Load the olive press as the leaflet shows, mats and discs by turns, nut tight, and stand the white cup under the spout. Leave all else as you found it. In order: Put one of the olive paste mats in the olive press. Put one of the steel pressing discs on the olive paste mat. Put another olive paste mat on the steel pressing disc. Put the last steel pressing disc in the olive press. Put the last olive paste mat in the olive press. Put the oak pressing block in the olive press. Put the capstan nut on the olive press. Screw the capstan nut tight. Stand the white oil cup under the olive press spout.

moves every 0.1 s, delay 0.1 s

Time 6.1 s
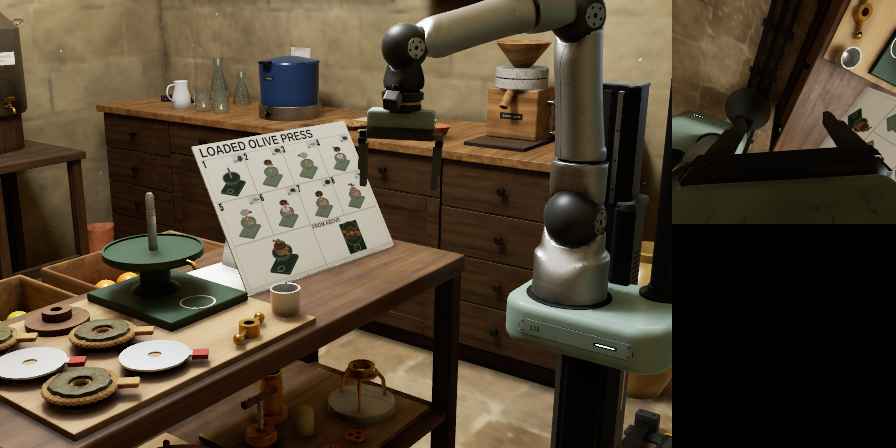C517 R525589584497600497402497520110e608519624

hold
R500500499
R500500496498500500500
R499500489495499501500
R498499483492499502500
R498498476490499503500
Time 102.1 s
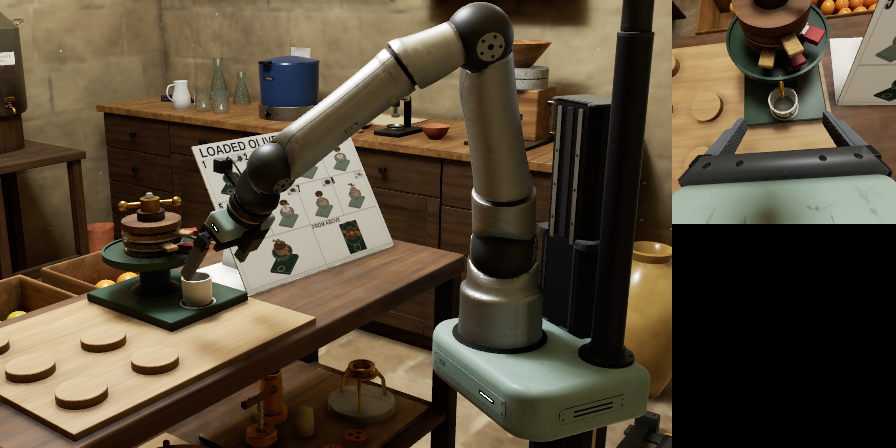C517 R448617569453580538564500577110e551524552

R520477484e517492530
R514485489
R507492495
R503497498
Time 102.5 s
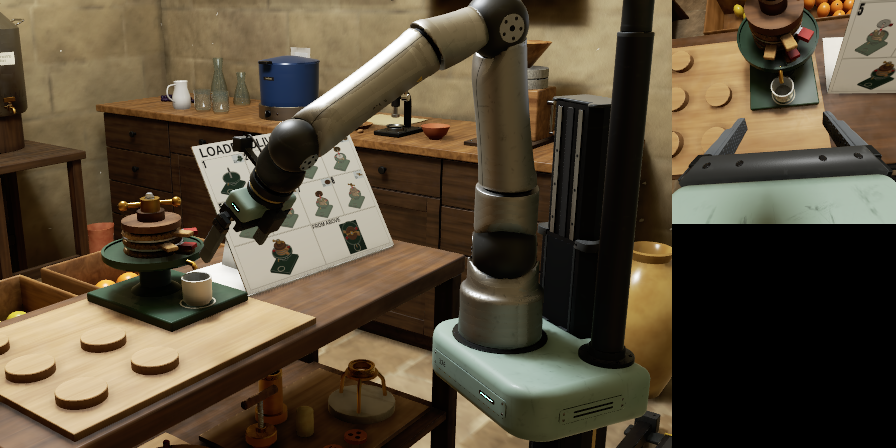C517 R456608563453580539564500577110e559520565

hold
hold
hold
hold
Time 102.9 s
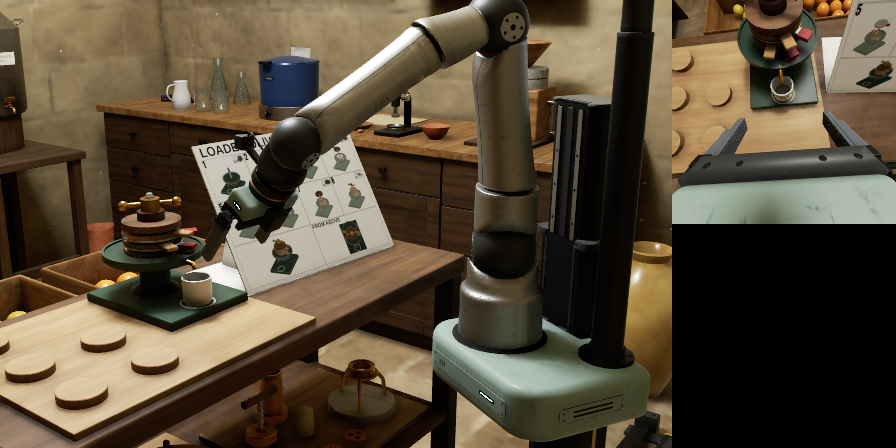C517 R456608562453580539564500577110e560520566

hold
hold
hold
hold
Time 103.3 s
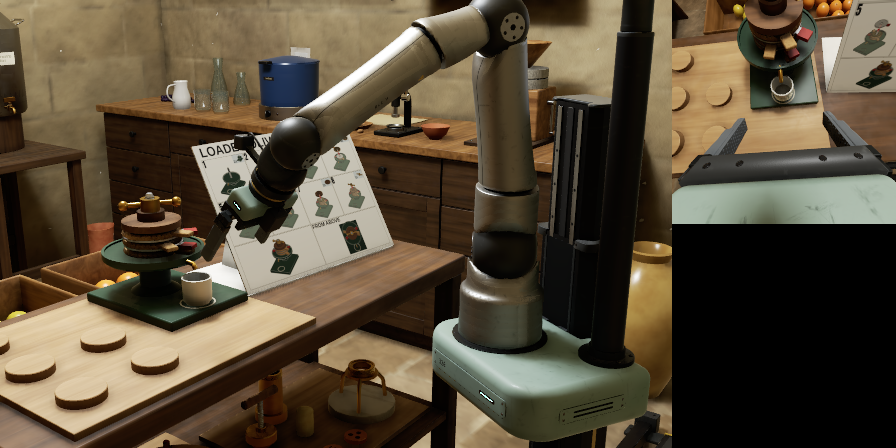C517 R456608562453580539564500577110e560520566

done
